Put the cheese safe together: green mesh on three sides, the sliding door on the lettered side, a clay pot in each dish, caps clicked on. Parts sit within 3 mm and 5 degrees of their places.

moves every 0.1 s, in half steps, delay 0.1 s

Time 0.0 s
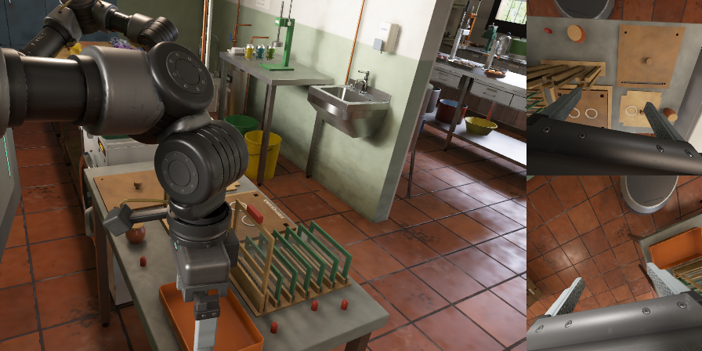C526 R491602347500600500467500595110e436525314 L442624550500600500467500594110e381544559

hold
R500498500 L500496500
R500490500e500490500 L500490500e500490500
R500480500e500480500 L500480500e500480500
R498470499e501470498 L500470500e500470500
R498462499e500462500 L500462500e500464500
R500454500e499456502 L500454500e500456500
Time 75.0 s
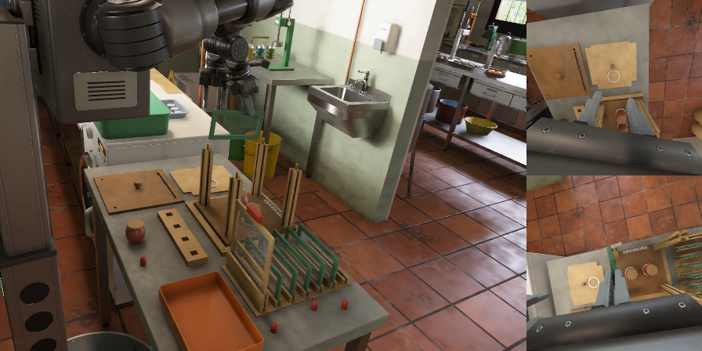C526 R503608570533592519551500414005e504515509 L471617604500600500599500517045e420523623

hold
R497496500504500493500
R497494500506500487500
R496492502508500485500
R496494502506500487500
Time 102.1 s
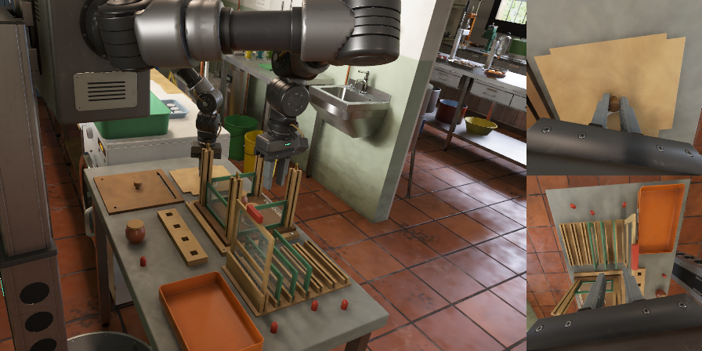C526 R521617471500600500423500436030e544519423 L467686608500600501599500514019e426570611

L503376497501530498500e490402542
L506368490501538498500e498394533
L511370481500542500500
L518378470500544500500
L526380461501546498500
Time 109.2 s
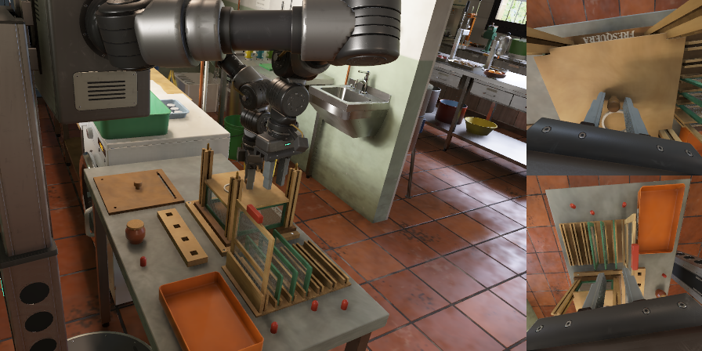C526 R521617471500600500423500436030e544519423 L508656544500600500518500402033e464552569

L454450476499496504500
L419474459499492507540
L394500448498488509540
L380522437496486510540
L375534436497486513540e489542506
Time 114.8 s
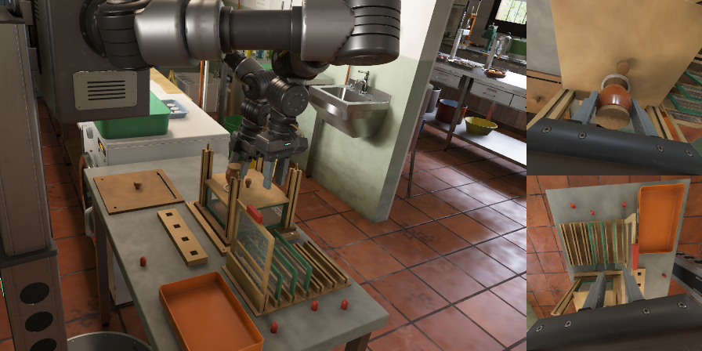C526 R521617471500600500423500436030e544518423 L496649538479597488550500414055e464550571

L498512499
L497522497
L497524497
L499516502
L499514502
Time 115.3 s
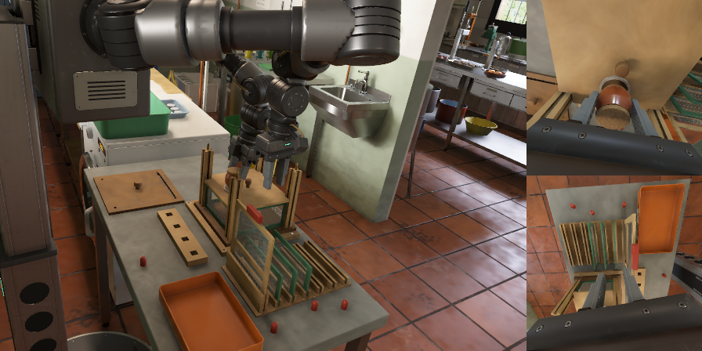C526 R521617471500600500423500436030e544518423 L496652537479597488550500413055e464553569

L500510500
L500506500
L500502500
L500502500500500500500
hold
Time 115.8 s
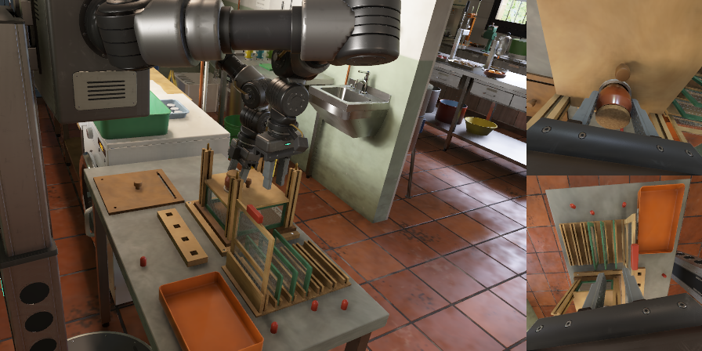C526 R521617471500600500423500436030e544518423 L496655537479597488550500414055e464554568

hold
L500500500
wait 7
L500500500500500500514
hold
hold
hold
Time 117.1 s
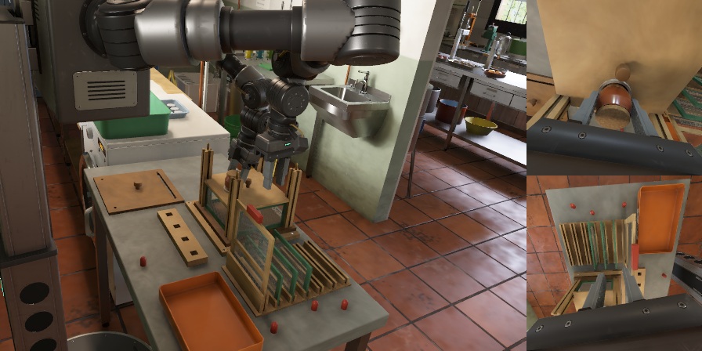C526 R521617471500600500423500436030e544518423 L496655537479597488550500414058e464554568

R503504500 L500492500
R516522500497502497500 L500466500
R531546501492504493500 L497438503500498500500
R550572501486508488500 L492418515501490498500
R562588501482510487500 L482412532503478497500
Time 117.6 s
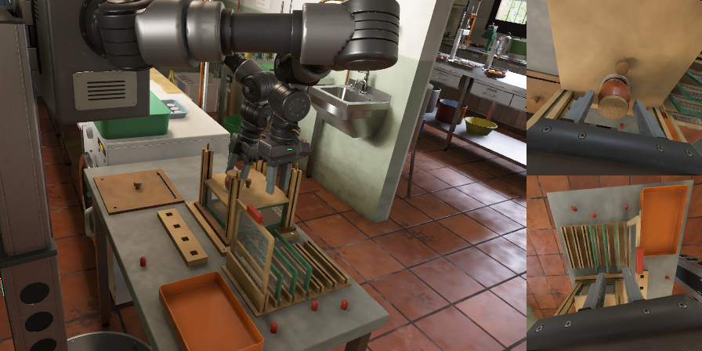C526 R524622471502600498422500437030e545522425 L496648537479597488551500414069e464550571

R567596503479512484500e504560575 L467422565504462495500
R565600501478514483500e498568578 L454438590505450494483e437448620
R560602502478514483500e492588570 L443454602507442492500e423452621
R549598498481512486500e487592560 L440462602508438494500e416466608
R534582498486508488500 L443468599510438495500e416480596
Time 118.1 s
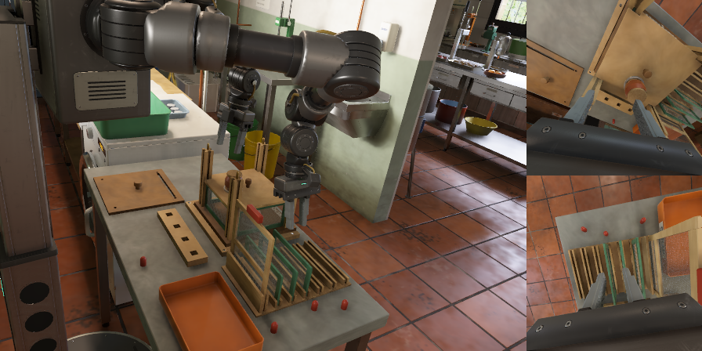C526 R541647471512597479416499446030e545539442 L487630554489599487577500436064e451536597

R521562497491504492500 L447472597511438496500e418482582
R510538498495502496500 L444472600511438496500e413478575
R503516500 L443472604513440498500e419466559
R499504502 L439472609511442499500e416458554
L442472603511448499500e421460545
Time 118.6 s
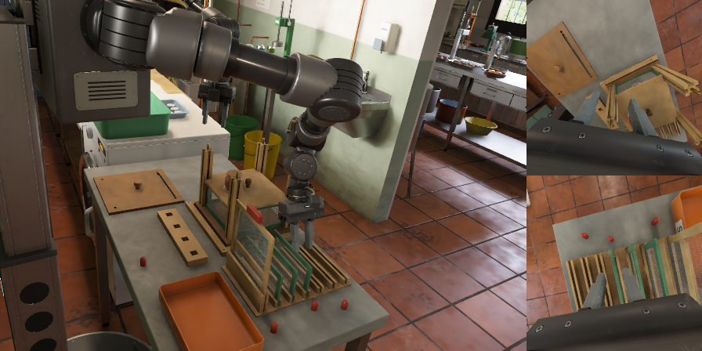C526 R546661470517594470414499450030e542551450 L473622580499600494599500486052e429530618

L452476583507462501500
L466484558506476502500
L482494530503488503500
hold
hold
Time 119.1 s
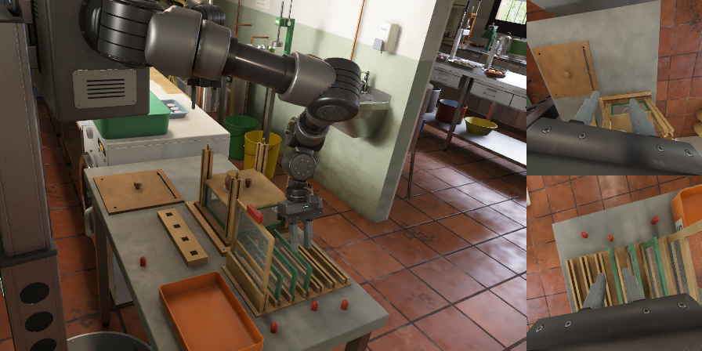C526 R545661471517594471414500450030e542551451 L462617599500600500599500517052e414524626

hold
R500502500
R500516500
R500532500e494532498
R501536498e493540496
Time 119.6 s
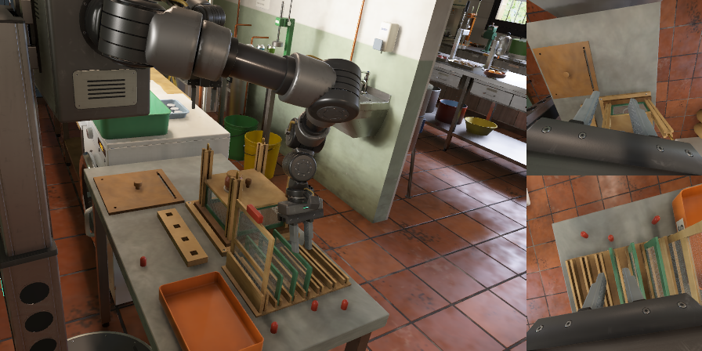C526 R546662471517594471414500450030e542552451 L462617599500600500599500517052e414524626

R501532498500500500470e493536496
R501518498
R500508500
hold
hold
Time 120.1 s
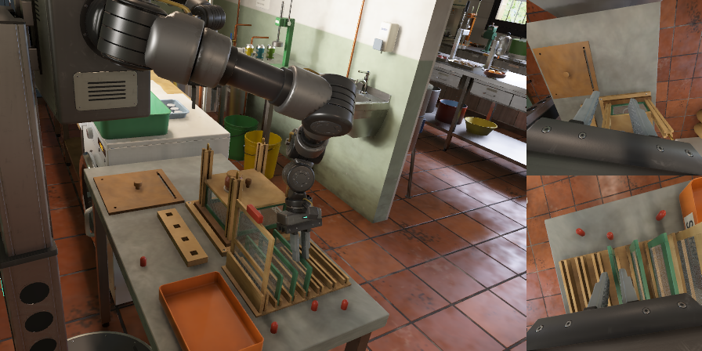C526 R546668470517594471414500450012e540559450 L462617599500600500599500517052e414524626

hold
hold
hold
hold
R500474500
R500444503500498497500
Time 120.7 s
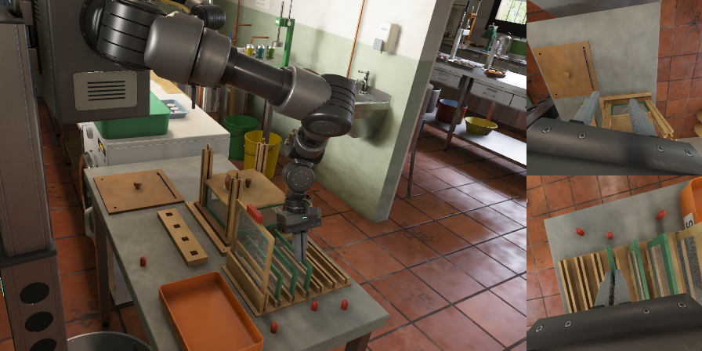C526 R546668470517594470414499450005e540559450 L462617599500600500599500517052e414524626

R495410517498488499500
R488390535498476499500
R476386558500466500500e504406544
R466390579498460499500e492398576
R461402593497456500500e477398597 Le500498500
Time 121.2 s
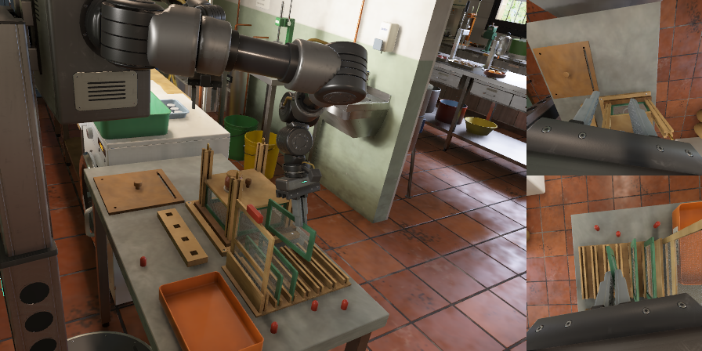C526 R543647477522594474422501437005e543543452 L462617598499600500599501517052e414524626

R457412601497452500500e468414594
R456420605498450499500e463424585
R456424605498450499500e453420584
R456424605498448499500e447418579
R454424604498448499500e448428566
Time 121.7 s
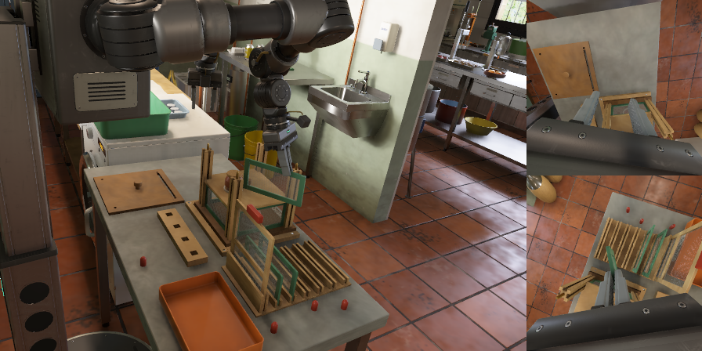C526 R532622506533593485459500409005e534520475 L462617599499600500599501517052e414524626

R453428605501448498500e451442553
R455428606501448498500
R455430609501448498500
R454436611501450498500
R451444614501452498500
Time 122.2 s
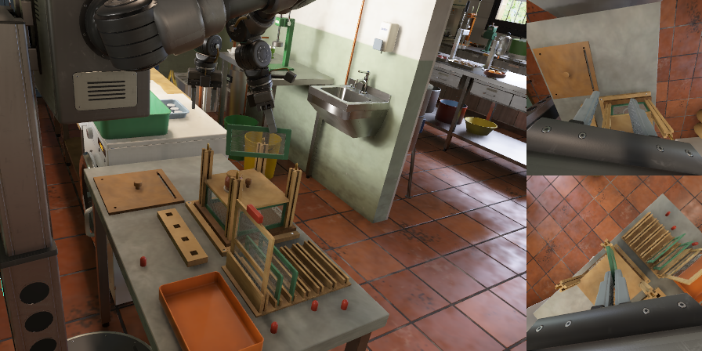C526 R520603533537593502505500400005e521505490 L462617599500600500599500517052e414524626

R446456620501452498500e440476551
R443478626501454498500e440504559
R445504624501458498500e445528560
R455536597501468498500e457546552
R472556563503476500500e477558538
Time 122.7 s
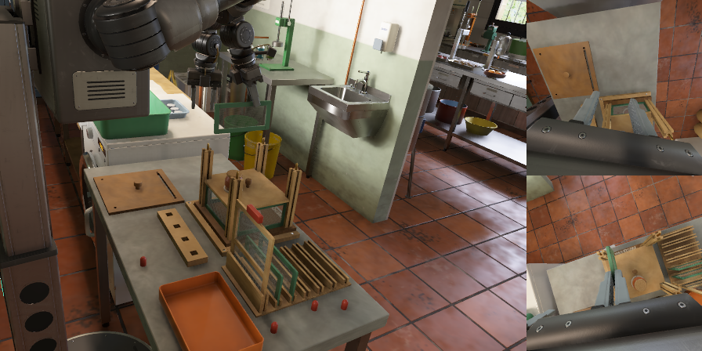C526 R507597562535592515541499409005e506503504 L462617599500600500599500517052e414524626

R488550529503486500500e498550517
R499528507e507532504
R503510497e508518499
Re504504498
R500502500500500500500
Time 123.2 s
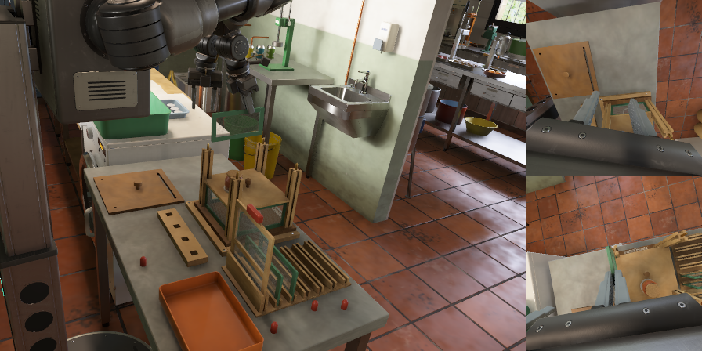C526 R503606570533592520551500414005e504513509 L462617598500600500599500517052e414524626

R499502502
hold
R501508498
R503524500
R503532500498500499500
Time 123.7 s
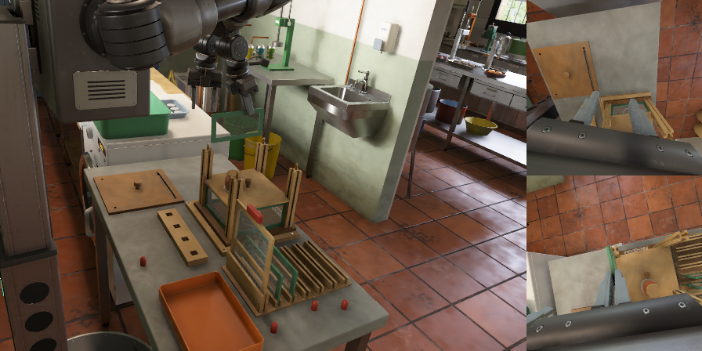C526 R503607570533592520551500414005e504513509 L462617599500600500599500517052e414524626

R502528501
R499520502
R494514498
R495510496
R498510496e506518500
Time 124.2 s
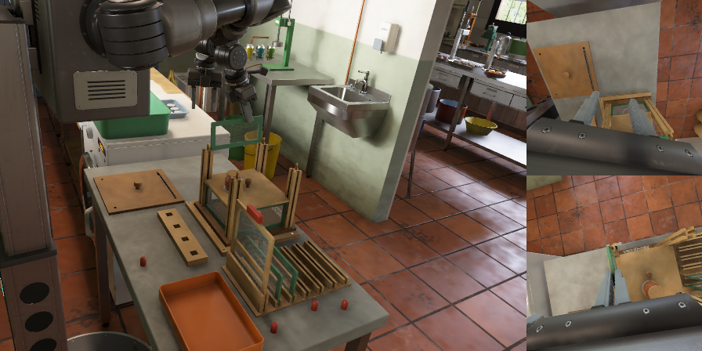C526 R503613570534592519551499414005e503518510 L462617599500600500599500517052e414524626

R501514498e508520497
R503514500e508520497
R503510503e504514498
Re503512500
hold
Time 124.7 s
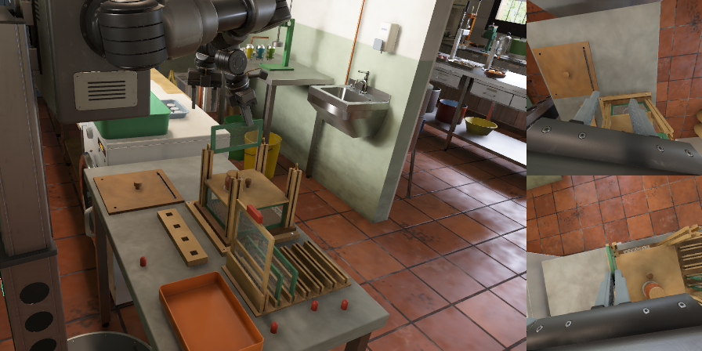C526 R504616570534592519551499414005e504522510 L462618599500600500599500517052e414524626

hold
hold
R503524500498500506500
R506550502494500510500
R506572502e504564501
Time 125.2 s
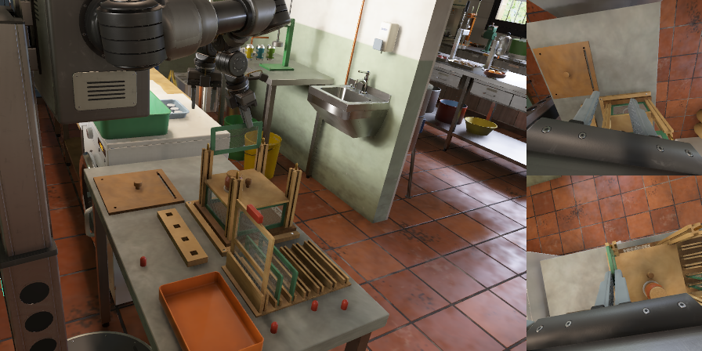C526 R504620570532593518551499414005e505524510 L462617599500600500599500517052e414524626

R503576503e499570502
R500570500e496564502
R498556499e494546500
R498536499e497532500
R498518499e501518496
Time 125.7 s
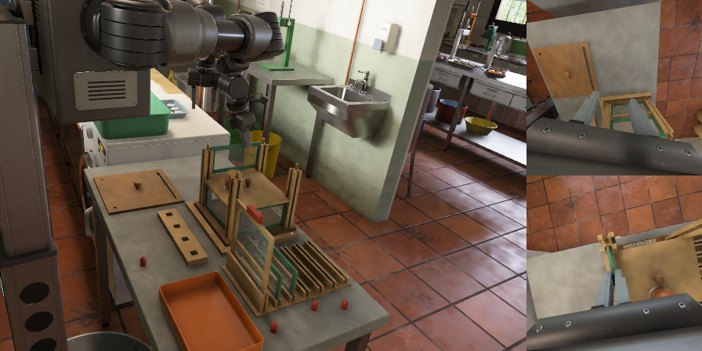C526 R504637571530594517551499414005e504540511 L462617599500600500599500517052e414524626

R500508500e501510496
hold
hold
R498500499
hold
R498500499500500500514
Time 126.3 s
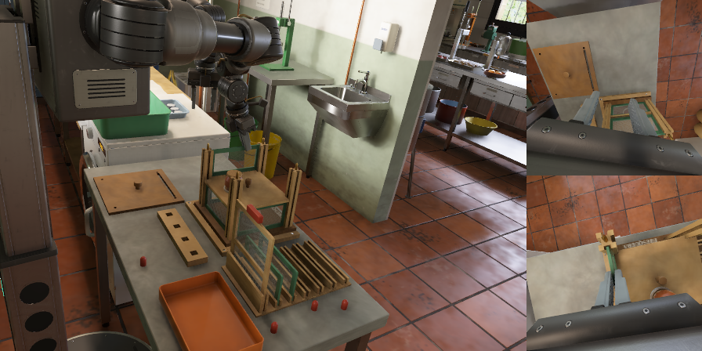C526 R504638571530594517551499414005e504542511 L462617599500600500599500517052e415524626

hold
hold
hold
R501486498
R503460497500502500500
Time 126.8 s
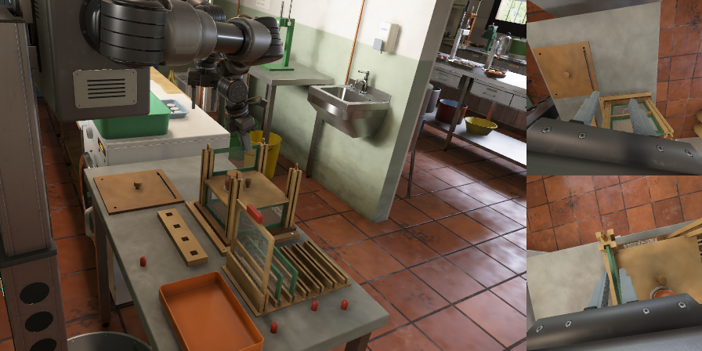C526 R504638571530594517551499414019e504542511 L462617599500600500599500517052e414524626

R508448475500510500500
R520460438500522500500
R533484401500534500511
R540506381502544501500e562484448
R542524372502550501500e553484451
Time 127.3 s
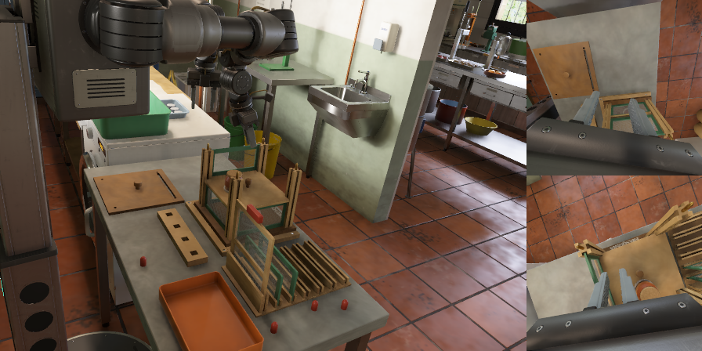C526 R509630557532594512535500407027e512536505 L462617599500600500599500517052e414524626

R540534373499554502500e541488459
R536536377497556500500e542506455
R537536378497558500500e539520452
R536538380499558502500e538512454
R536536380500558500500e536508449
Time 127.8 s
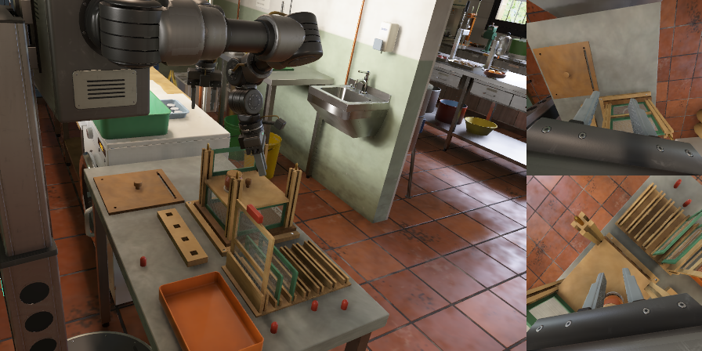C526 R519638525534594496488500401030e524536492 L462617599500600500599500517052e414524626

R534536379500558500500e540520439
R535532381500558500500
R532540379499556502500
R535534381500556500500
R534538379500552500500
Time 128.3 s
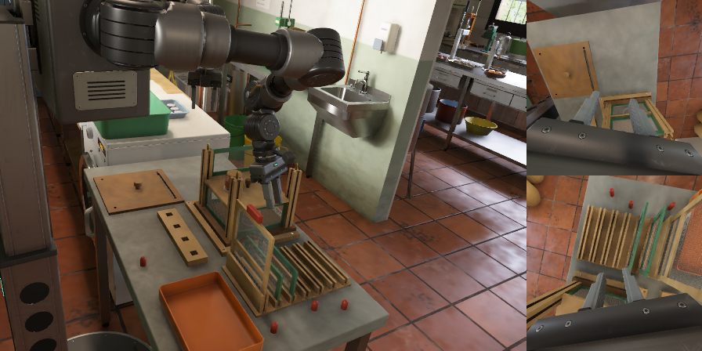C526 R528647495527594480440501420030e535541475 L462617599500600500599500517052e414524626

R534540379500550500500
R532544387499544502500
R527546409500534500500
R517538438498522499500
R508526470
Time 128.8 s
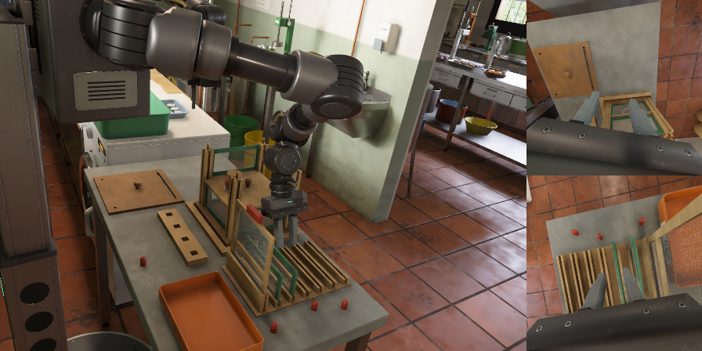C526 R536659467518594472415501448030e542549451 L462617598500600500599500517052e414524626

R502512494500502500500
R499504502
hold
hold
hold
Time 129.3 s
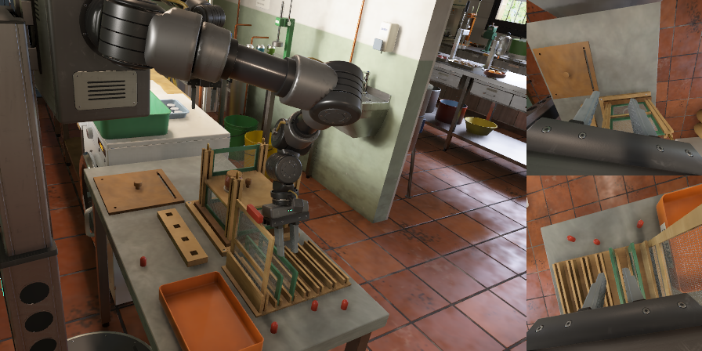C526 R536661465518594471413501450030e542552448 L462617599500600500599500517052e414524626

R499516502
R499532502e493530499
R499536502e491542492
R500530500500500500470
R498520499
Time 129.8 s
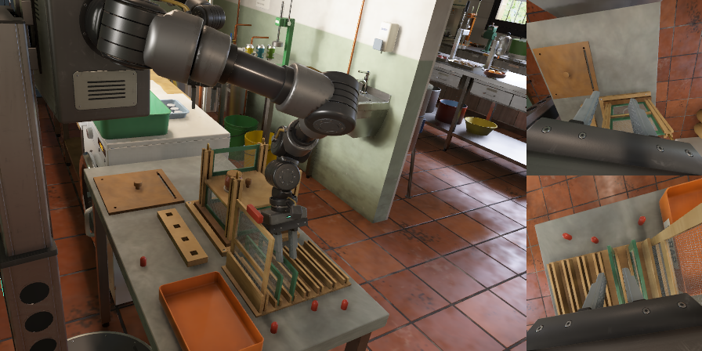C526 R536667465517594471413500450030e541557447 L462618599500600500599500517052e414524626

hold
hold
hold
hold
hold
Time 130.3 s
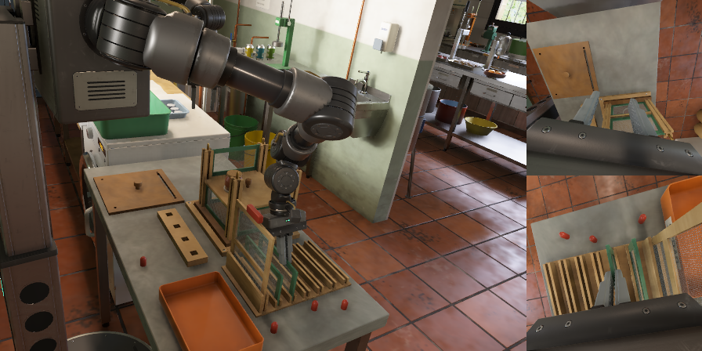C526 R536668465517594471414500450005e541559447 L462617599500600500599500517052e414524626

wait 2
R500476500
R500450503500498500500
R500420516500486500500
R498404530500470500500
R496396547498458499500e508414536
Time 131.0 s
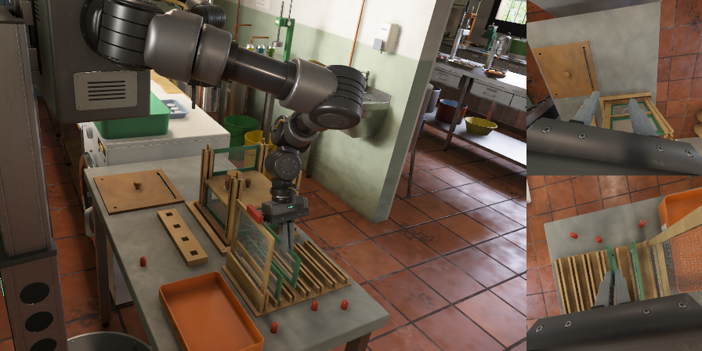C526 R536657467520594473417501444005e542553446 L462617598500600500599500517052e414524626

R494396559498452499500e498402560
R493402566496448499500e494404561 Le501500498
R492408567496444499500e486406559
R492410567498442499500e481406552
R492412567498442499500
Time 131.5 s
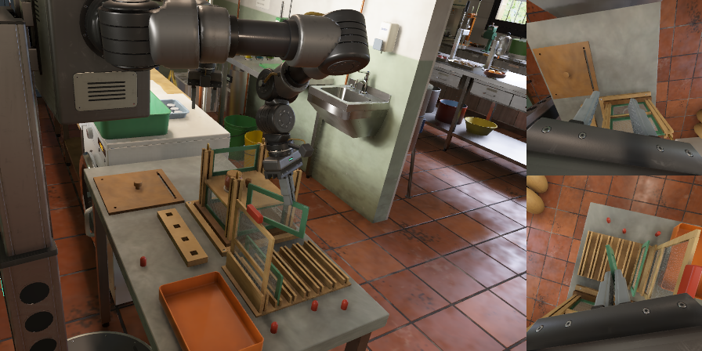C526 R534634481530594481446500416005e542530458 L462618599500600500599501517052e414524626

R492412570498440499500
R492418570500442497500
R491416574501442498500
R491418577501442498500
R489420583501442498500
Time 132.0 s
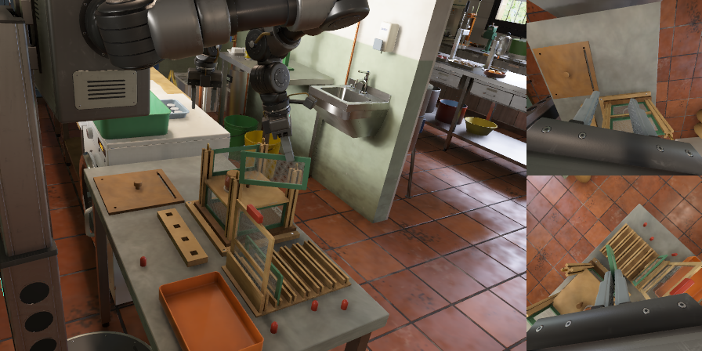C526 R532609501537593501501500400005e537510464 L462617599500600500599500517052e414524626

R487430587500446497500e479448508
R483458592501452498500e479472524
R485490590501458498500
R490528569501466498500
R497550540501474498500e512556516
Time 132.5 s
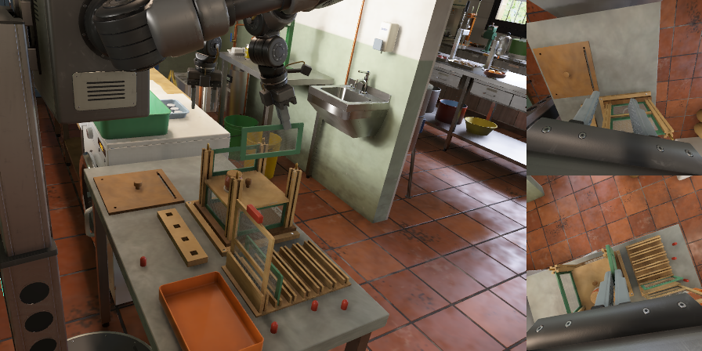C526 R528598524535592517543500410005e532501469 L462617599500600500599500517052e414524626

R498544514502486501500
R500526500502494501500
hold
hold
hold
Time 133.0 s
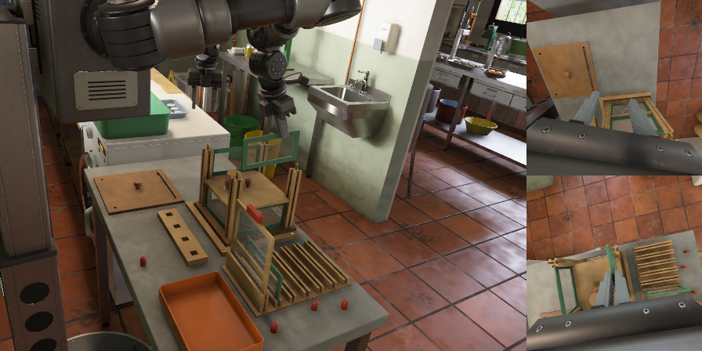C526 R528606527533592521552500415005e534510471 L462617598500600500599500517052e414524626

R499500502
hold
hold
R503518500
R502532501498502499500
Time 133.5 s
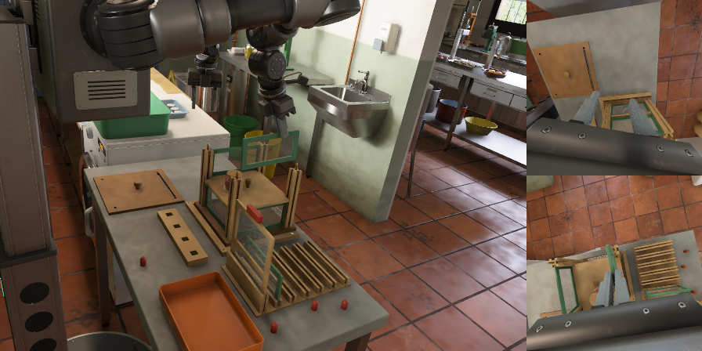C526 R528606527533592520552500414005e534510471 L462617599500600500599500517052e414524626

R500534503
R500526503
R498516499
R494510495
R494510495
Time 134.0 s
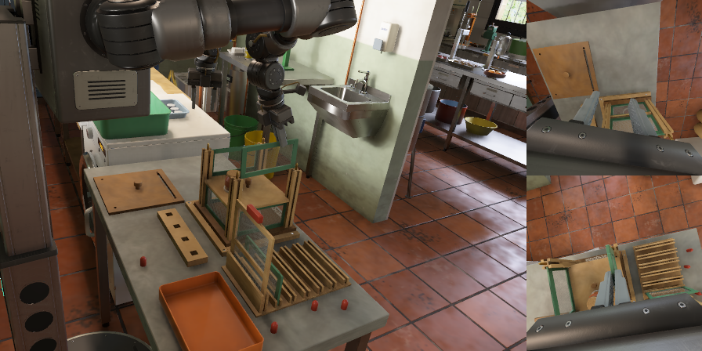C526 R528613528534592519551499414005e535515473 L462618599500600500599500517052e414524626

R497514497
R502514501
R503512503
hold
R500502500
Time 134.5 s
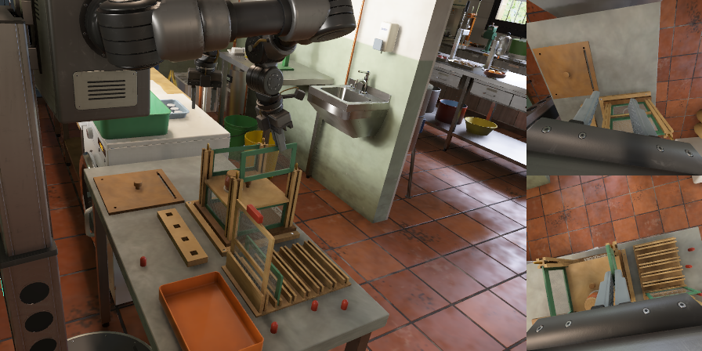C526 R528616527534592519551499414005e535518474 L462617599500600500599500517052e414524626

hold
hold
R503524503498500506500
R507550504494500510500
R506572502
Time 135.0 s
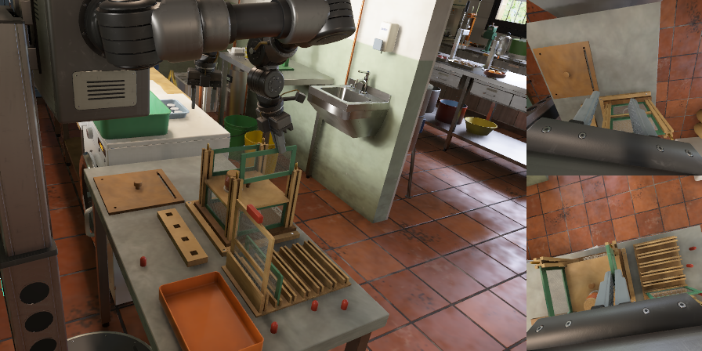C526 R528620527531593518551499414005e535519474 L462617599500600500599500517052e414524626

R502578501e499556510
R500570500e498550511
R498554499
R498534499
R500518500
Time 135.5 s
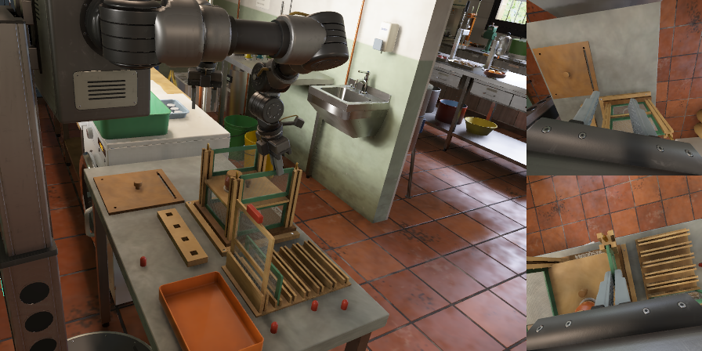C526 R529637528530594517551499414005e535533476 L462617599500600500599500517052e414524626

R500508500
hold
hold
R500502500500500500514
hold
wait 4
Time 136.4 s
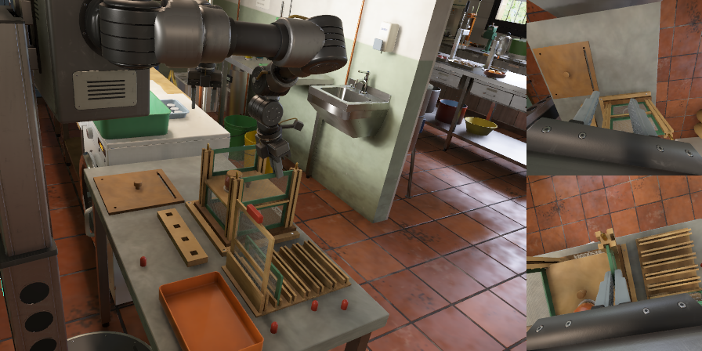C526 R529638528530594517551499414007e535535476 L462617599500600500599500517052e414524626

hold
hold
R498484499
R500460497499504502500
R509448484497514503500
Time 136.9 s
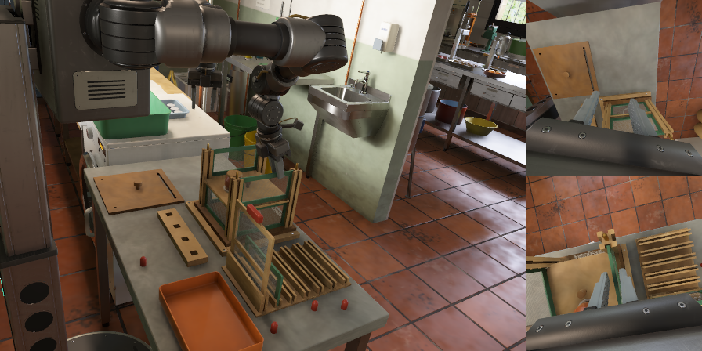C526 R529636528530594517551499414019e535534476 L462617599500600500599500517052e414524626

R524460460495528503500
R537486437492540506511
R547512422489552509500e515500465
R547530416489558512500
R540538418491562513500
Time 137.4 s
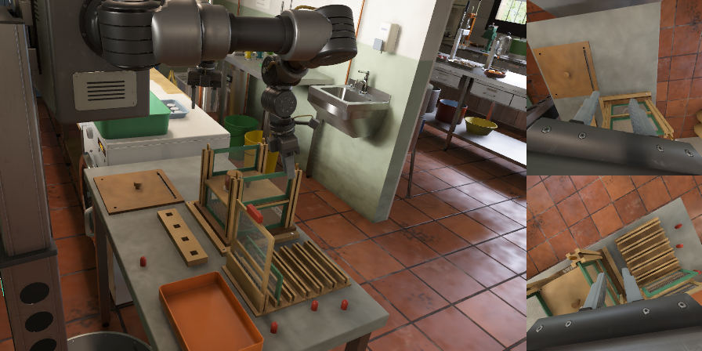C526 R537632514527596501521496402030e538529469 L462618599500600500599500517052e414524626

R526540419491562513500
R512542420494564513500
R496540422495564514500
R483542422497564516500
R470542426500562516500
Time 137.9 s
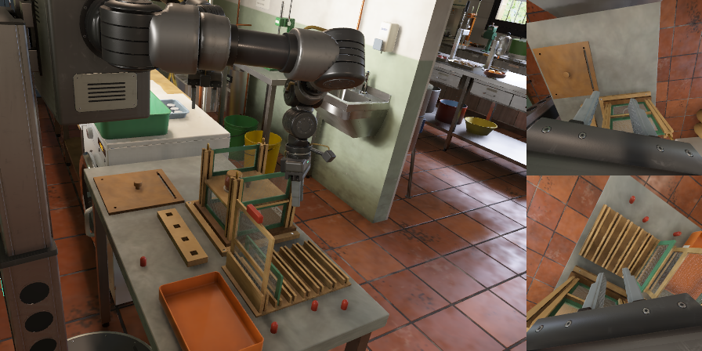C526 R541642494510598485466489407030e542537457 L462617599500600500599500517052e414524626

R457542428500562516500e508534436
R446540431502562515500
R440544432504560514500
R443548437505554512500
R457548449505542510500
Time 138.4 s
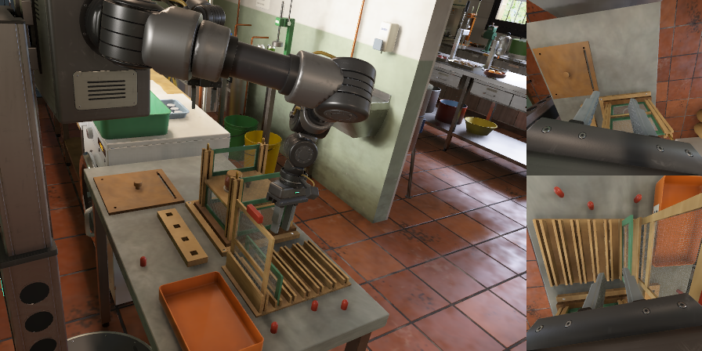C526 R528654475489598487424483438030e544547439 L462618599500600500599500517052e414524626

R472540468502526507500
R488526487502512504500
R497512500
hold
hold
